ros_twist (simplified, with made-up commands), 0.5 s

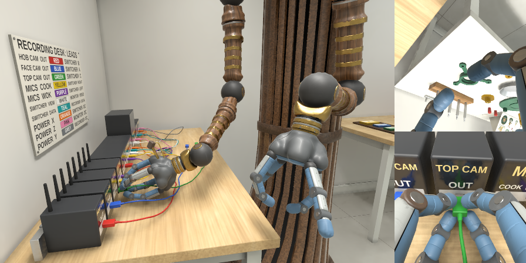R 684 -142 50, 81 -47 -36, -58 -53 -62, 19, tips 0 -20 179, 17 -2 179, 0 19 180, -19 0 180. L 502 336 130, 43 0 -90, -78 50 -37, 33, tips 0 26 163, 146 0 158, 0 -26 163, -145 0 158. Base. Camera 924 606 436, -57 -78 -25, -80 60 -3

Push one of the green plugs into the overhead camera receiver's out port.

right_twist: {linear: {x: 0.009, y: -0.005, z: -0.011}, angular: {x: 0.03, y: 0.05, z: 0.00}}
right_gripper: {position: 0.005}
right_thumb: {thumb_x: 0.000, thumb_y: 0.000, thumb_z: 0.000}
right_index: {index_x: -0.002, index_y: -0.002, index_z: -0.003}
right_middle: {middle_x: 0.000, middle_y: 0.000, middle_z: 0.000}
right_ring: {ring_x: 0.000, ring_y: 0.000, ring_z: 0.000}
left_twist: {linear: {x: 0.000, y: 0.000, z: 0.000}, angular: {x: 0.00, y: 0.00, z: 0.00}}
left_gripper: {position: 0.033}
left_thumb: {thumb_x: 0.000, thumb_y: 0.000, thumb_z: 0.000}
left_index: {index_x: 0.000, index_y: 0.000, index_z: 0.000}
left_middle: {middle_x: 0.000, middle_y: 0.000, middle_z: 0.000}
left_ring: {ring_x: 0.000, ring_y: 0.000, ring_z: 0.000}
cmd_vel: {linear: {x: 0.000, y: 0.000}, angular: {z: 0.000}}
